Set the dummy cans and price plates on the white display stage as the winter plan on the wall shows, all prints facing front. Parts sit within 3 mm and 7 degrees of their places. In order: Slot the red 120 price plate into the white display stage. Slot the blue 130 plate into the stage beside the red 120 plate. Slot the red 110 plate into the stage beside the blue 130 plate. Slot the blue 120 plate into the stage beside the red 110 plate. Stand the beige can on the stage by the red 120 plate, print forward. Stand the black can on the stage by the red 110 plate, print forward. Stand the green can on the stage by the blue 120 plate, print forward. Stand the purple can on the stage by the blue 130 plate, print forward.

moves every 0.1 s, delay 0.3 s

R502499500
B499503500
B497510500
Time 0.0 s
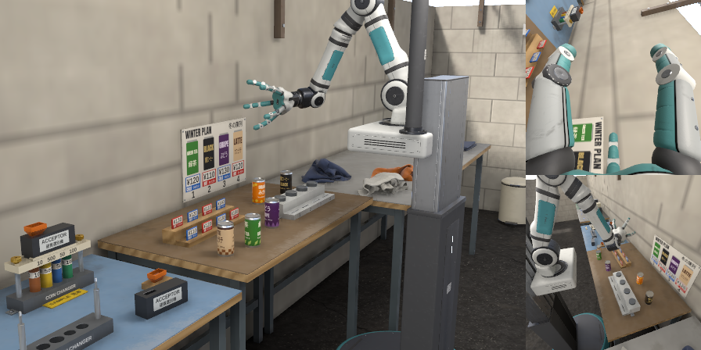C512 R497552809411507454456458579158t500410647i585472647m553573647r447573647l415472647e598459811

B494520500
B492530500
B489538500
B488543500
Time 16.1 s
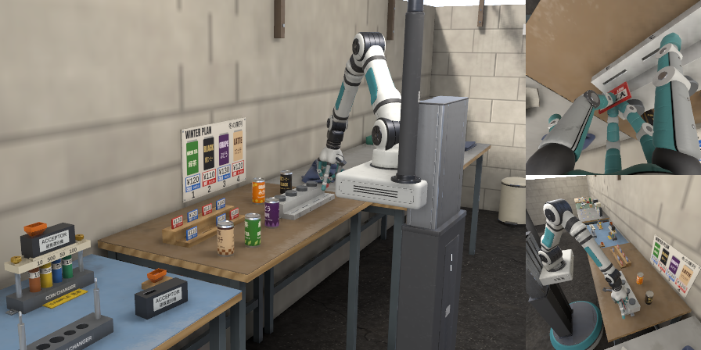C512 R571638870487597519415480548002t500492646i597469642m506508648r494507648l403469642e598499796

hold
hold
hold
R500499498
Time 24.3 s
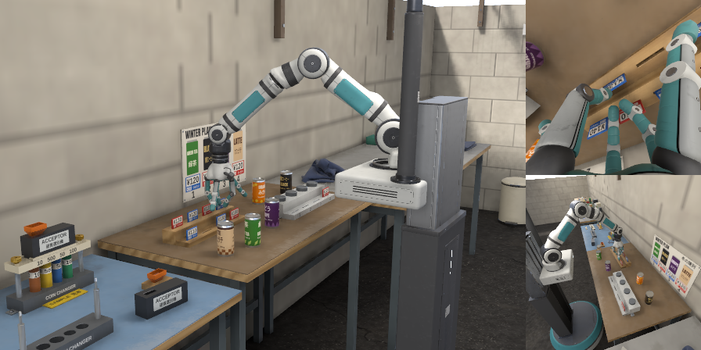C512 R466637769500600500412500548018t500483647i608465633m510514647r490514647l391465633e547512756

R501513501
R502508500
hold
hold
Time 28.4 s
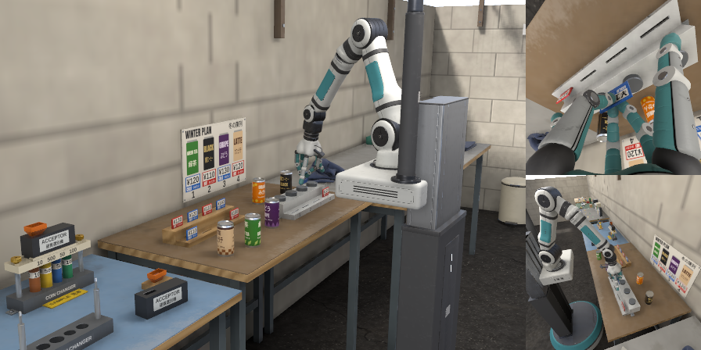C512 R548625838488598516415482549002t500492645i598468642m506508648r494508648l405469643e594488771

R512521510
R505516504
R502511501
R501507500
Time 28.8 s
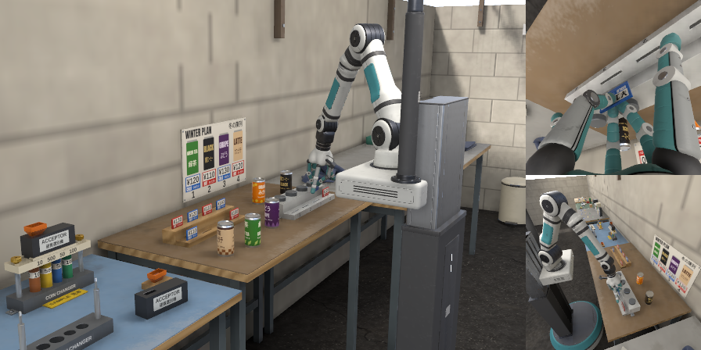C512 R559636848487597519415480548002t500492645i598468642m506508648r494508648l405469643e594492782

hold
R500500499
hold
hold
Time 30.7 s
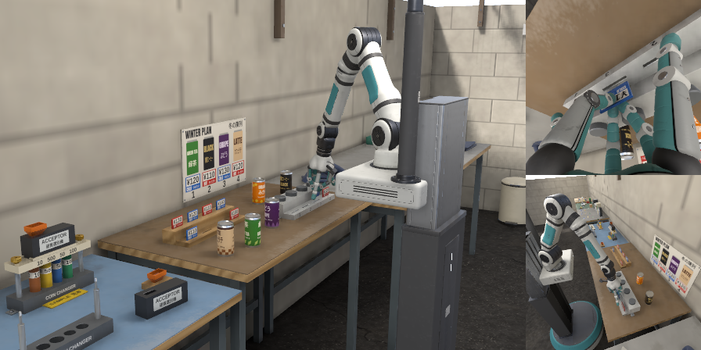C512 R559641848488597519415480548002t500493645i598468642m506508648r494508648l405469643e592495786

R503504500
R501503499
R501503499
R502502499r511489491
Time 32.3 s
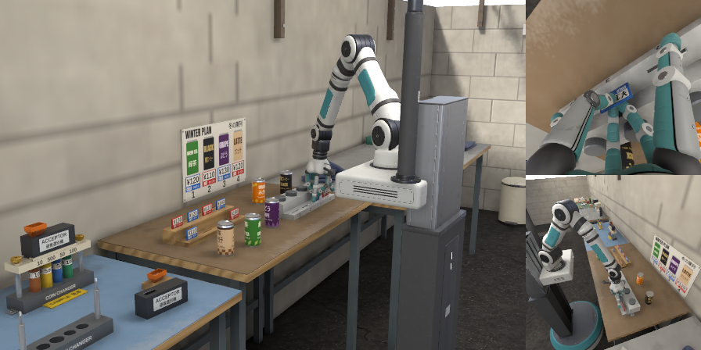C512 R559647849495600505413493548002t500493645i598468642m506508648r494508648l405469643e588501794

Rt500501500i501500500m499499500r501499500l499500500
Rt500499500m500501500r500501500
Rm500500499r500500499
Rt500499499m500500499r500500499
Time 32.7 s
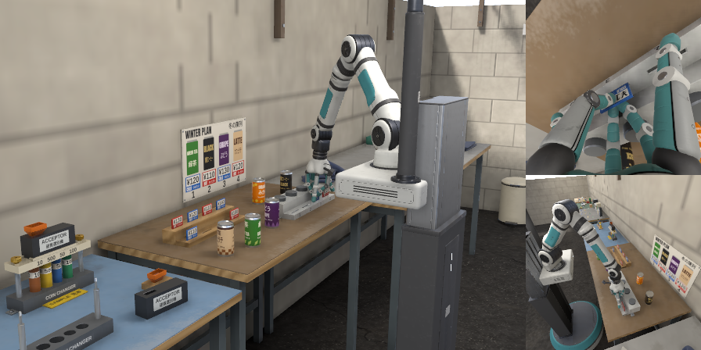C512 R559647850495600505413493548003t500493646i597469642m506509648r494508648l406469644e588501794

R500498499t500499499i499500501m500501499r499501499l501500500
R500494499t500495499i502499499m502504499r498504499l497499498
R500490499t500491500i508497494m503505499r497505499l490496493
R498485497t500493501i511496492m503504499r498504499l488496492
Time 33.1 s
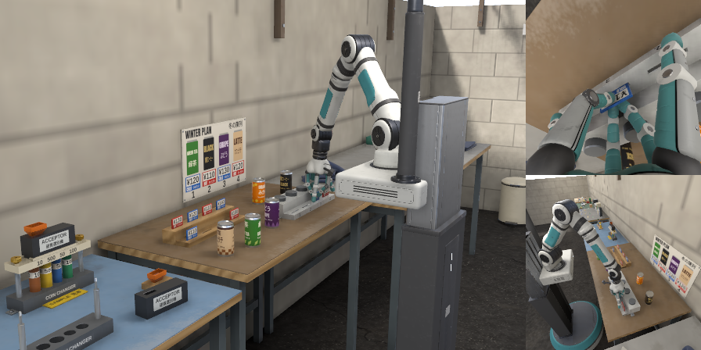C512 R559647850495600505413493548006t500491646i598468641m507510648r493510648l405469643e588501794

R494481494t500497502i508497494r499502500l491497493
R486477489t500500501m501500500l494498495
R477475484i506498495
R467476477499500499500i504499496l495498496
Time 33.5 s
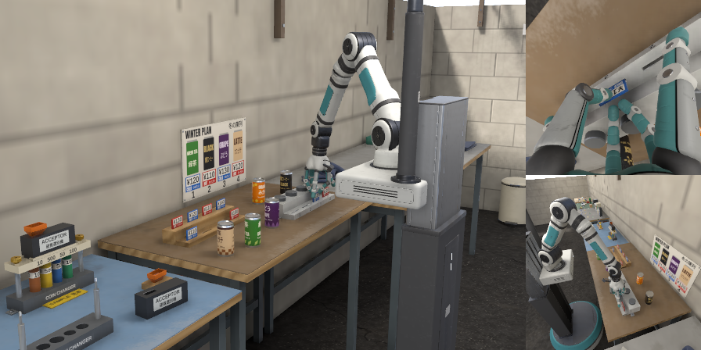C512 R558642849494600505413493548018t500483646i605466636m510514647r490514647l396466637e589499792

R459479471
R454483468i504499496l496499497
R451487466499500500500i504499496l496499496
R450491465i506498494l496499496
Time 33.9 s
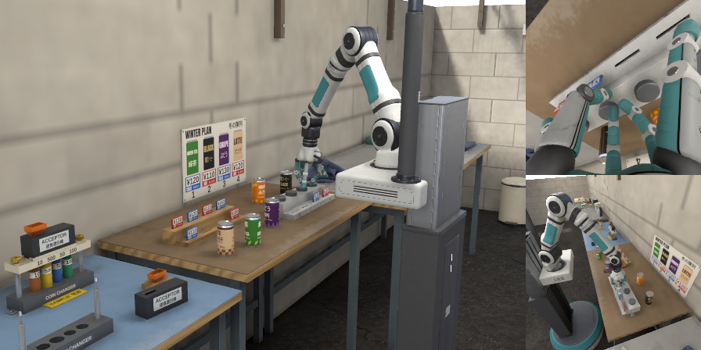C512 R546632841496600505413494548018t500484647i609465633m510514647r490514647l393465635e588494783

R450495464499500500500i504499496
R449497464499499499500
R449498465
R449499465498500500500
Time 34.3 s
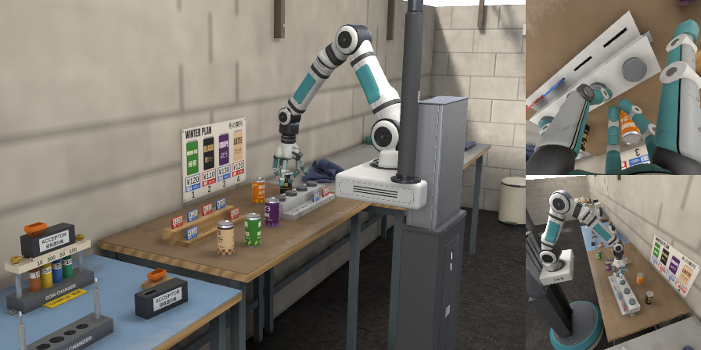C512 R524627825497600504413495549018t500484646i609465633m510514647r490514647l392465633e581493775

R449499464
R449500464i506498494
R450500465499500500500
R450500465
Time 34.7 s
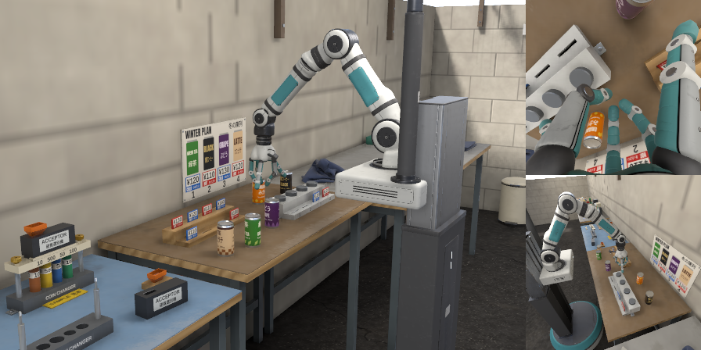C512 R501627809498600503412497548018t500484646i608465633m510514647r490514647l392465633e570496770

R450501465498500500500i504499496
R451502466i504499496
R454504468499499500500
R461506473
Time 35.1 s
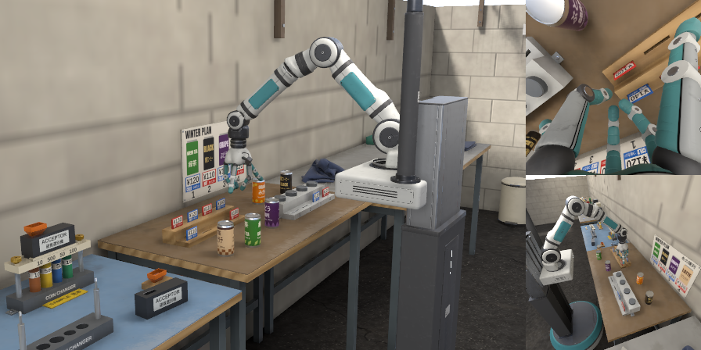C512 R478627793499600502412499548018t500484646i610464632m510514647r490514647l392465633e558503765

R469509479i504498496
R479509485499500501500
R488508491i503499497
R495506496i500500499
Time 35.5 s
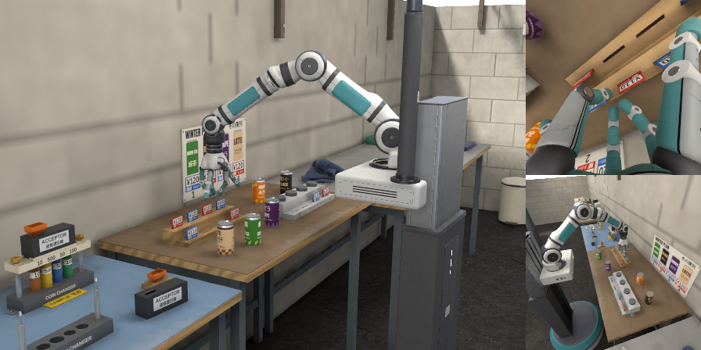C512 R458630780500600501412500548018t500484646i611464631m510514647r490514647l392465633e546514761

R499505499
Ri501500499
Ri504499496
Ri504499496
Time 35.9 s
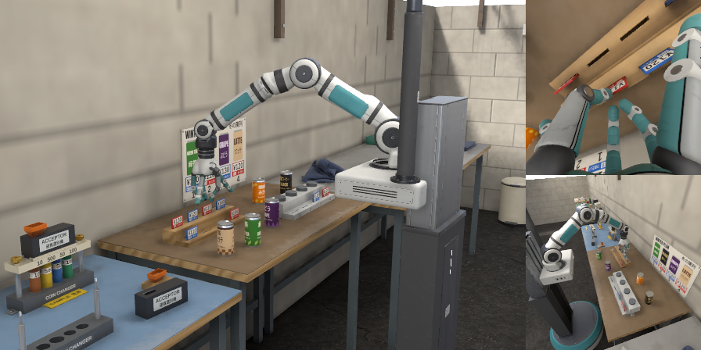C512 R453634776500600500412500548018t500484646i612464630m510514647r490514647l392465633e541520759

hold
Ri503499497
Ri502499498
hold
R502499501i503499497
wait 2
Ri502499498
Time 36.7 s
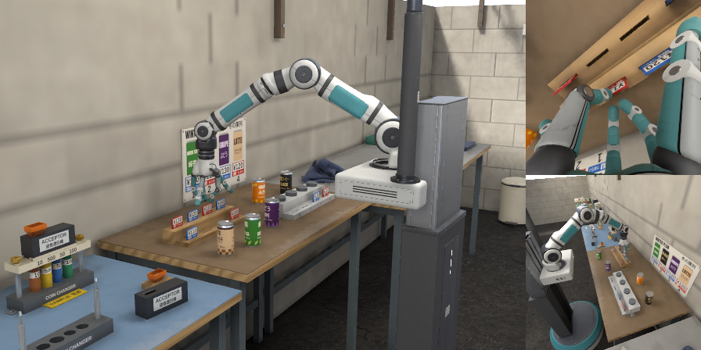C512 R453634776500600500412500548018t500484646i611464631m510514647r490514647l392465633e540521759

hold
R502500500
R501504500
R501508500
R501512500
R501511500
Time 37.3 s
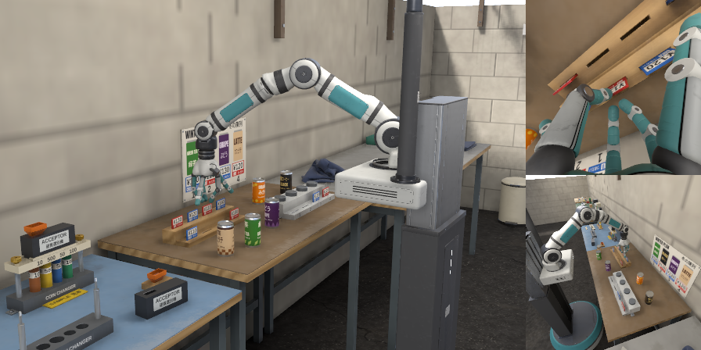C512 R453634777500600500412500548018t500484646i613463629m510514647r490514647l391465633e540521759

R501508500
R501504500
R501501500
hold
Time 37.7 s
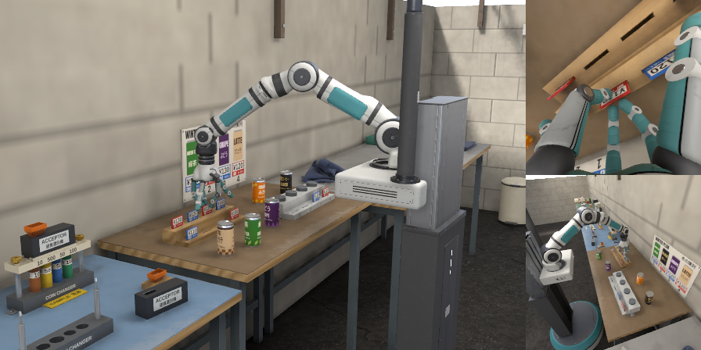C512 R453639776500600500412500548018t500484646i613463629m510514647r490514647l391465633e539523759

hold
Rt500503500m497496499r502496499
Rt500505500m496495499r503495499
Rr503495500
Rt500505500m497496500r503496500
Rt500505500m497496500r503496500
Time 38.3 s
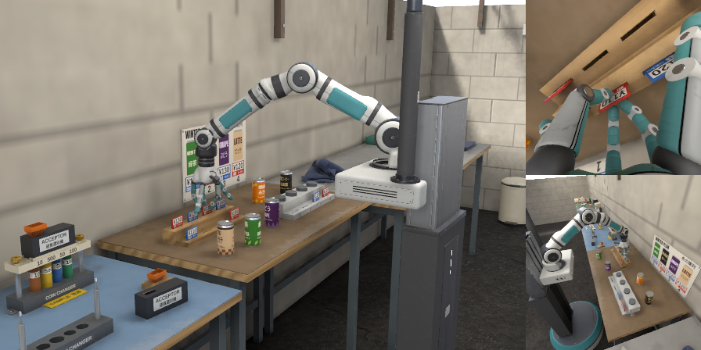C512 R453641776500600500412500548017t500484647i613463629m510513647r491514647l391465633e538524760

Rt500505500m497496500r504495500
Rt500500499m497496501r505494502
Rt500504497i499500501m497497497r503497497
Rt500509494i497501503m494493494r506493492l498499499
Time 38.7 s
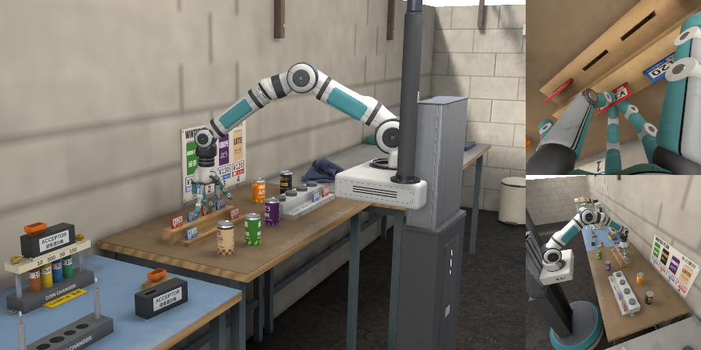C512 R453641776500600500412500548006t500490647i613463629m507509647r493509647l391465633e538524760

Rt500514492i494502506m492490491r508490489l502501501
R502497500i492503507m492490492r508490490l505502504
R502494500i493503506m492490492l506502505
R502489501i494502505r508490492l506502505
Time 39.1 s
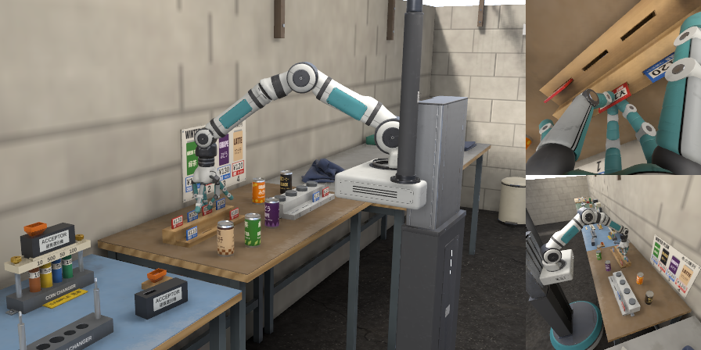C512 R453641776500600500412500548003t500490646i613463629m507507648r494507649l391465633e538524760

R503483501i494502505l506502504
R507478503i494502504l506502504
R514473507501500500500i497501502l505502503
R523471512i498500501l506502504
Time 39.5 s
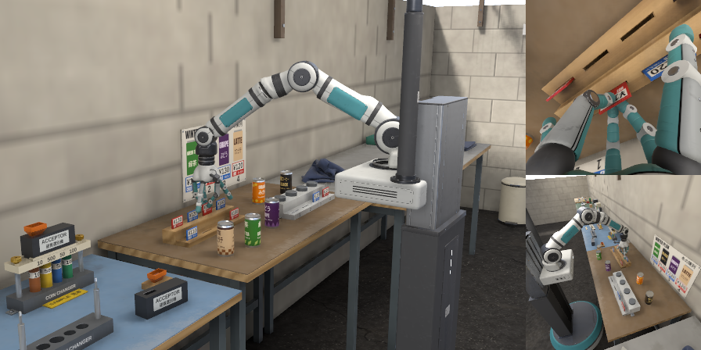C512 R453639776500600500412500548002t500492646i605466636m506507647r494507647l396466637e539523759

R533471517502500501500i497501502
R542475522502500502500
R549479526503501502500
R553484528503501502500
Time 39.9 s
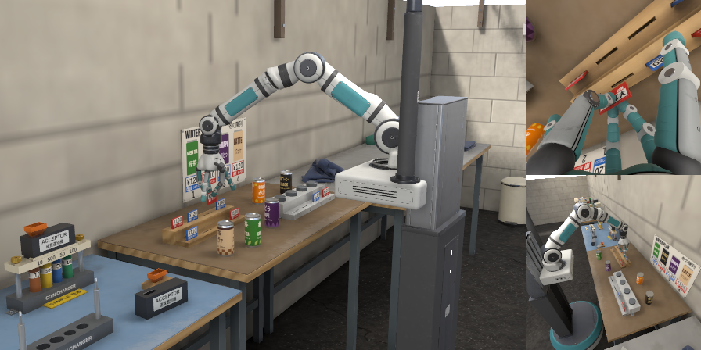C512 R459628779499600501412499548002t500492646i599468640m506507647r494507647l403469641e546514760

R555489528503501502500
R557493529503500501500
R557496530504500501500t500512493i499500500m491489492r508491493
R557499530504501502500
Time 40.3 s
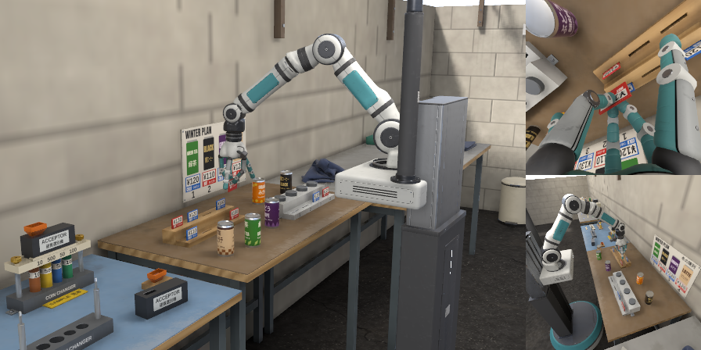C512 R479619790496600505413494548002t500492646i596469642m506507647r494507647l406470644e562499761

R557501530503501502500
R557504529503501501500i497501501
R555508529504501501500
R553513528504501502500i496501502m491489491
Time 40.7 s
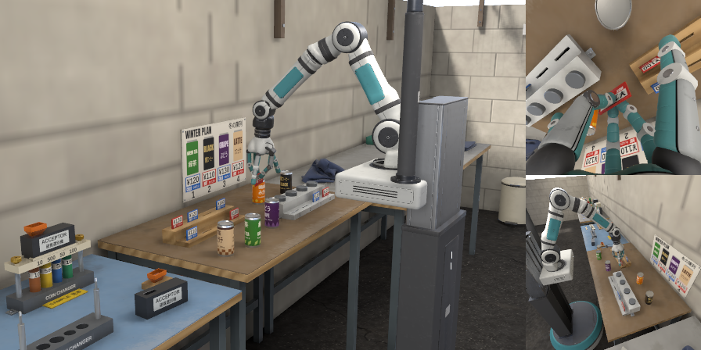C512 R503617804492599510413488548002t500492646i595469643m506507647r494508647l406470644e578490762

R552519527503501502500i496501502
R547524524503501501500
R539526521503501501500
R530526516
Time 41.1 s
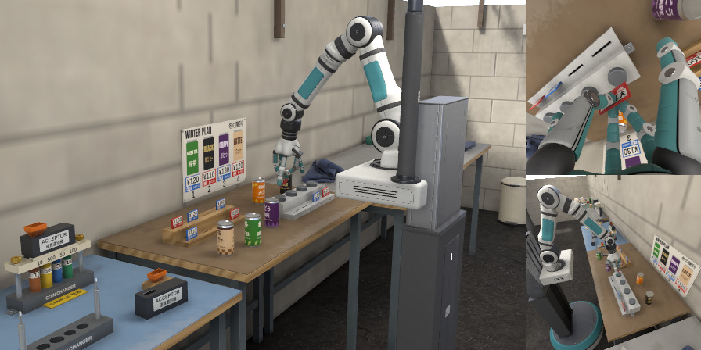C512 R527621817489598515414483549002t500492646i592470644m506507647r494508647l406470644e590487763

R521524511502500500500
R513520506
R507516502
R503511501
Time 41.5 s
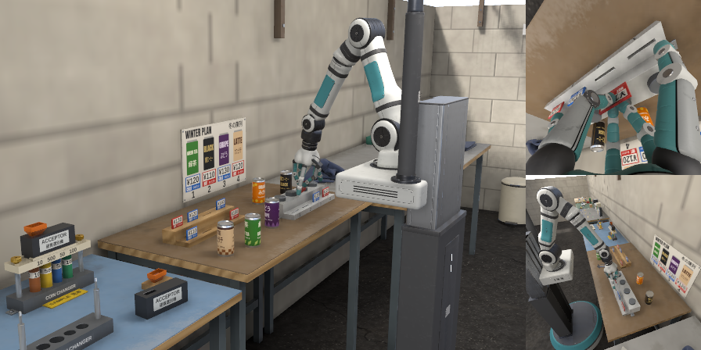C512 R544632826487598518415480549002t500492646i589471645m506507647r494508647l406470644e591488770

R501507500
R500503500
Rm490489491r508492494
hold
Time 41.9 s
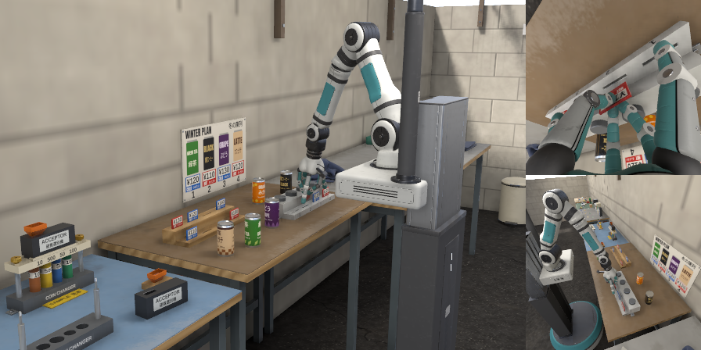C512 R548640828488597519415480549002t500492646i589471645m506507647r494508647l406470644e588491776

hold
hold
hold
hold
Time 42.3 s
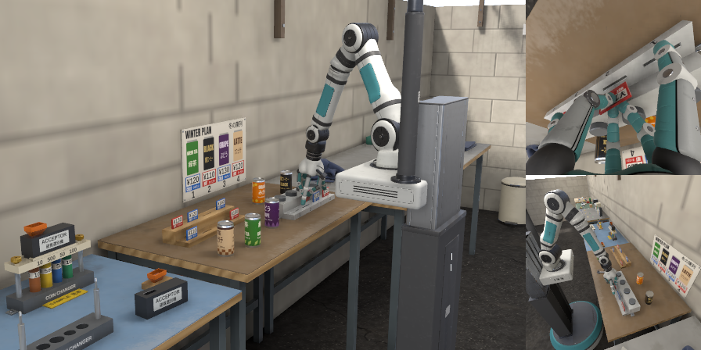C512 R548641828488597519415480549002t500492646i589471645m506508647r494508647l406470644e587491776

R501499499
hold
hold
R501500500
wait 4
R501503498500500503500
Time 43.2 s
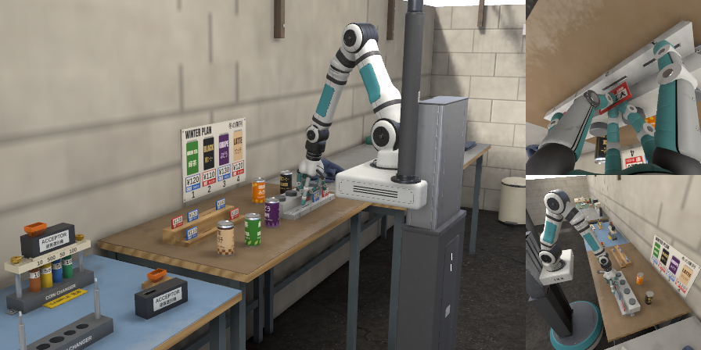C512 R548641828488597519415480549002t500492646i589471645m506508647r494508648l406470644e587492776

R502507498500500505500
R503507500
R502504501501500501500
R501503500
R501503499
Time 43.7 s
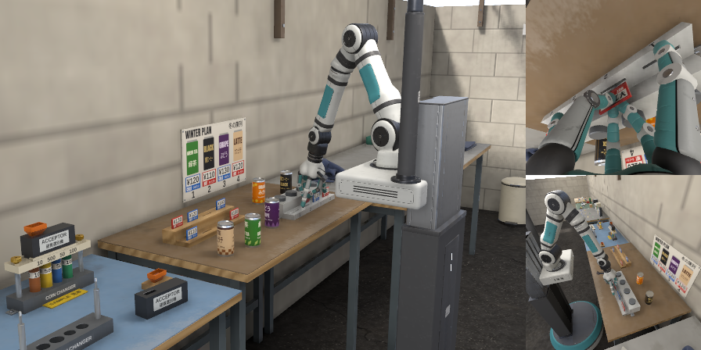C512 R548643827484597519416476549002t500492646i589471645m506508647r494508648l406470644e587492778

R502502499
hold
R500500499497500499500t499512493m490488490r508492494
R498501499495500496500
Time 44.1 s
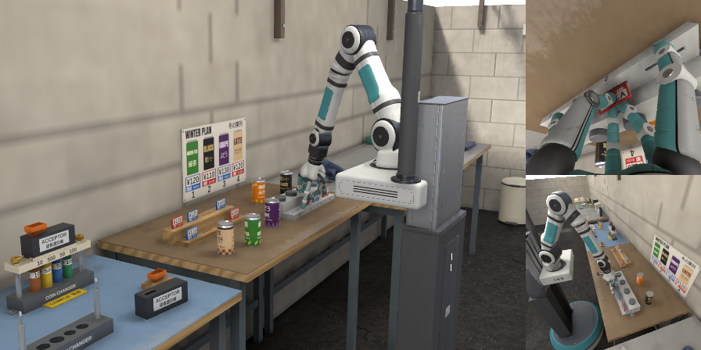C512 R548645827483597520416475549002t500492646i589471645m506508647r494508648l406470644e586493779

R498503502492499495500
R498503505489499494500
R498503505489500495500
R498502504492500495500
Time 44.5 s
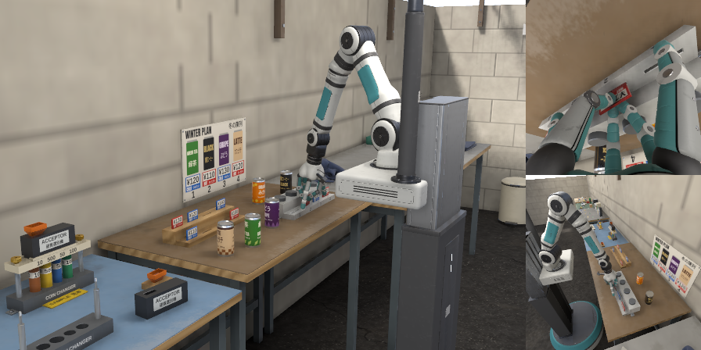C512 R548646827487598515415481550002t500493646i589471645m506508647r494508648l406470644e585494780

hold
R500500500499500499500
R501499500
Rt499512493
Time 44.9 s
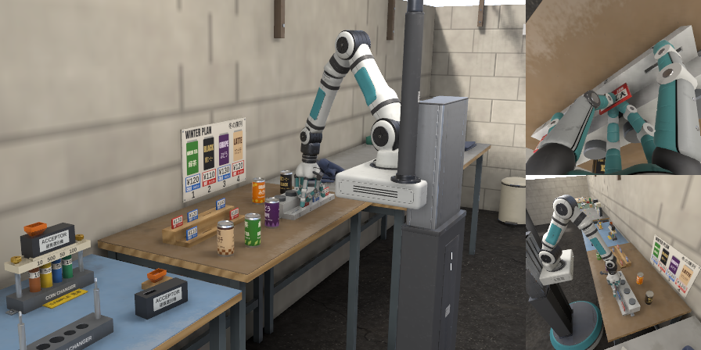C512 R547647829495600501414495551002t500493646i589471645m506508647r494508648l406470644e582497785

Rt499509495m492490493r506494496
R501500500t500503499m497497498r502498499
R501501500t500499500m500501500r500500499
Rr500501500
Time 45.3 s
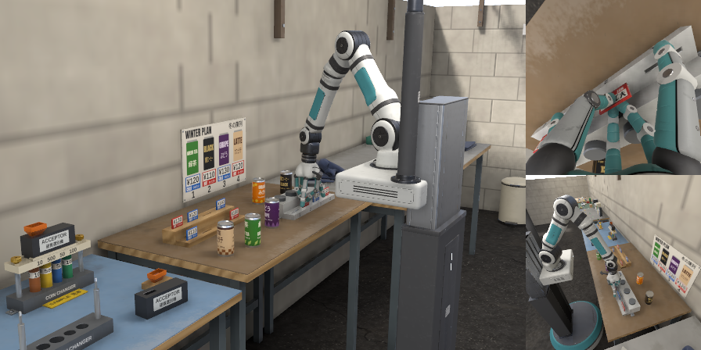C512 R547647829495600501414495551002t500493646i589471645m506508647r494508648l406470644e582498785

R500500500t500499499m500501499r499501499
R500499500m501501500
R500498500t500498499m502503500r498503500
R500495500t500494499i508498496m504507500r496507500l494498496
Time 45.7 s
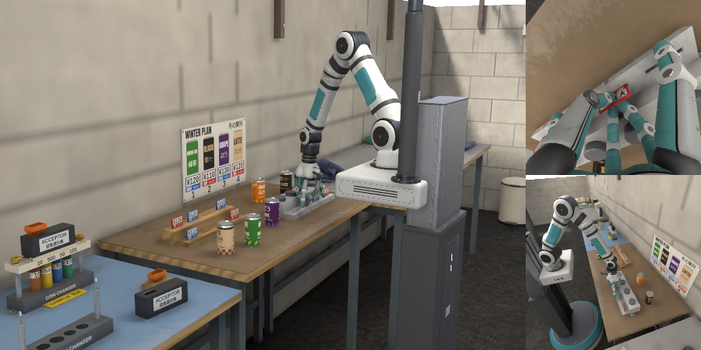C512 R547647829495600501414495551005t500490647i589471645m506508647r493509648l406470644e582498786

R500491500t500492500i513496492m504508500r496508500l490496493
R498485498t500495501i516495490m503505500r497506500l486495490
R494480494i513496491m501501500r500501500l487496490
R486476489i511497492l490497492
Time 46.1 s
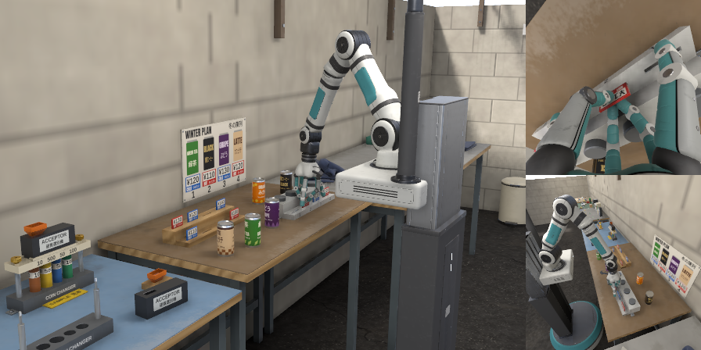C512 R547646829495600501414495551013t500487646i592470644m509512646r491512647l404469642e582497785

R478475484i508497493
R468476478l497499497
R460479472499499500500i503499497
R455483468499499499500l499500499
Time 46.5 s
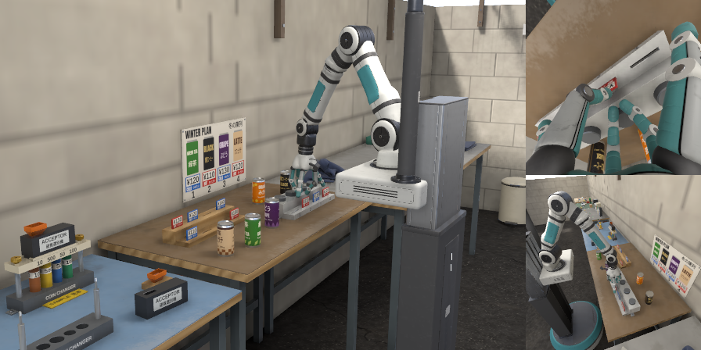C512 R542637825495600501414495551019t500483647i608465633m510514646r489514647l390464632e584494779

R452488466i501500499l497499497
R450492465
R450494465500499500500
R450496465
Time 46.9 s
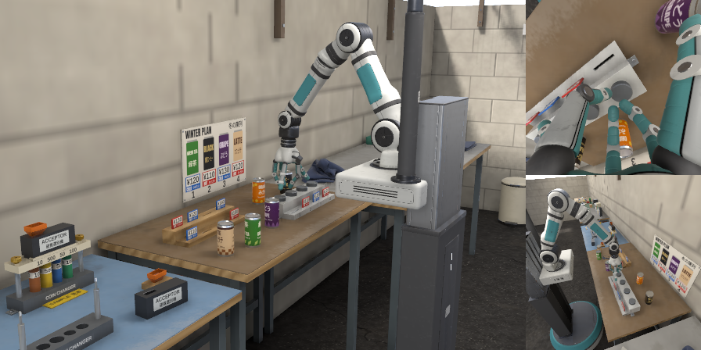C512 R523629813497600501414497550019t500483647i612464629m510514646r490514647l390464632e581491770

R450498465499499500500
R450499465
R450500465
R450500465499499500500
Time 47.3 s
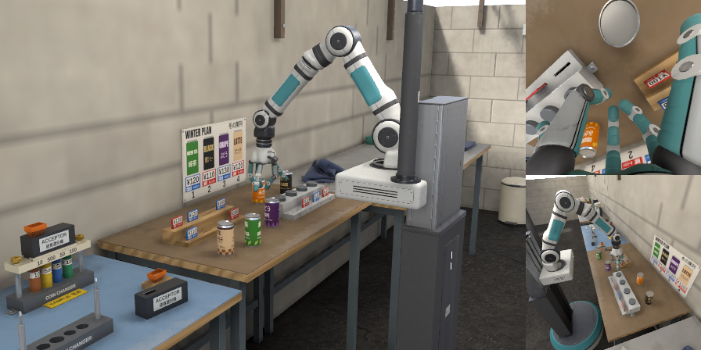C512 R501627797498600501413497549019t500483647i612463629m510514646r490514647l389464631e572494765

R450500465
R450500465
R450501466500500500500
R452502467
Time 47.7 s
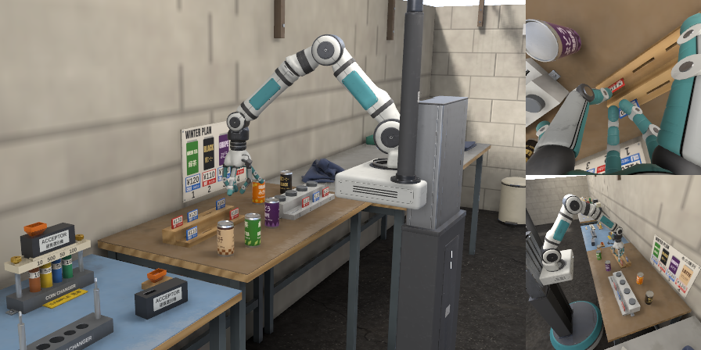C512 R478627781499600500413499548019t500483647i612463629m510514646r490514647l389464631e559501760

R455504468499499500500
R462506473
R470508479
R479508485
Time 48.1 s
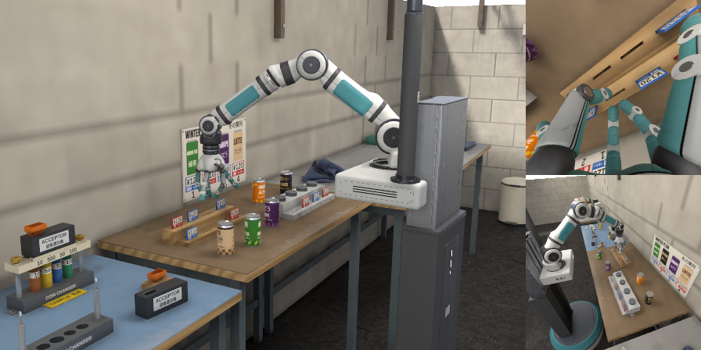C512 R456628766500600500412500548019t500483647i612463629m510514646r490514647l389464631e546513755

R487508491
R495507496
R500505499
R501502500500500500500
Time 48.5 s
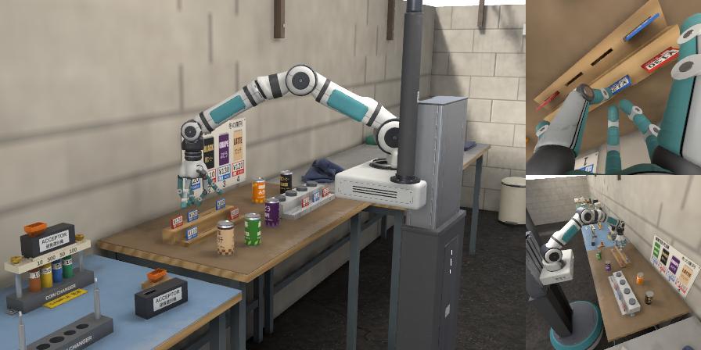C512 R443632757500600500412500548019t500483647i612463629m510514646r490514647l389464631e536525751

hold
hold
R502498501
hold
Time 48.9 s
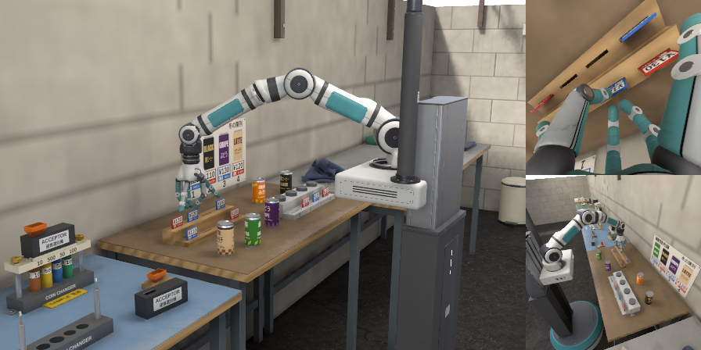C512 R442634756500600500412500548019t500483647i612463629m510514646r490514647l389464631e535528750

hold
R502499501
hold
R502498501
hold
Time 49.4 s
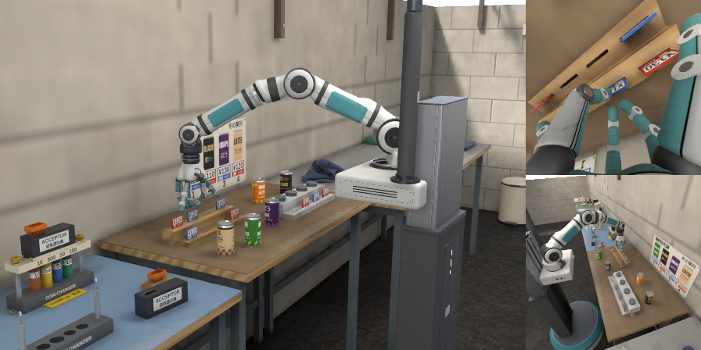C512 R442634756500600500412500548019t500483647i612463629m510514646r490514647l389464631e535528750

hold
hold
R501502500
R501506500
R502510500
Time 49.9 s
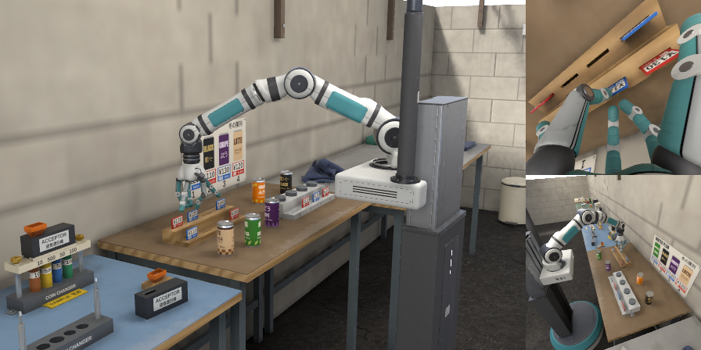C512 R442634757500600500412500548019t500483647i612463629m510514646r490514647l389464631e535528750

R502512500
R501510500
R501506500
R502502500
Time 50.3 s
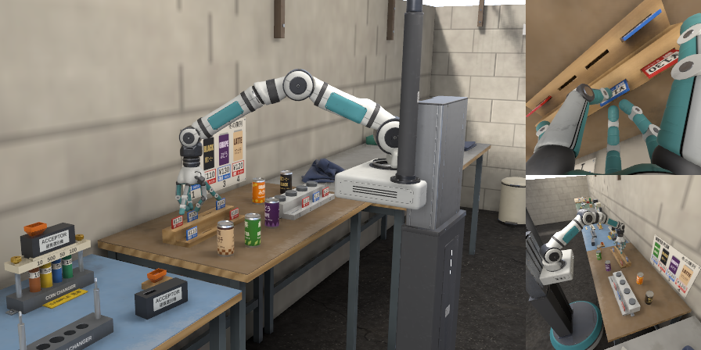C512 R442638757500600500412500548019t500483647i612463629m510514646r490514647l389464631e534529750

hold
hold
hold
R501499501t500502500m499499500r501498500l499499499
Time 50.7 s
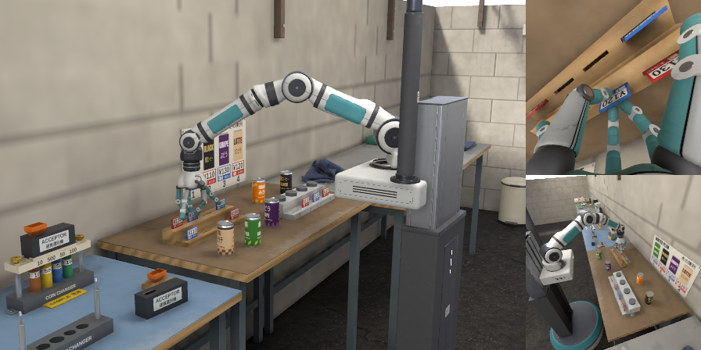C512 R442641756500600500412500548019t500483647i612463629m510514646r490514647l389464631e533531750

Rt500505500m497496500r503496500
Rt500505500r503496500
Rt500505500m497496500r503495500l499500499
Rt500506500m497496500r504495500
Rt500505500m497496500r504495500
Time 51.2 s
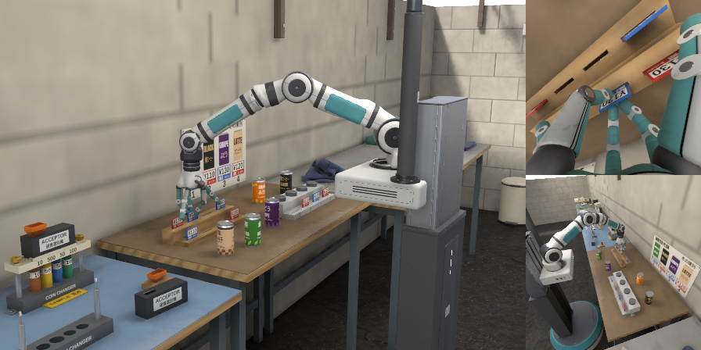C512 R442641757500600500412500548014t500486647i612463629m509513647r491512647l388463630e533531750

Rt500506500m497496500r505494502
Rt500500499m495494501r502498499
Rt500506496i499500501m496496497r505494494
Rt500511493i497501503m494492493r508489489l501500501
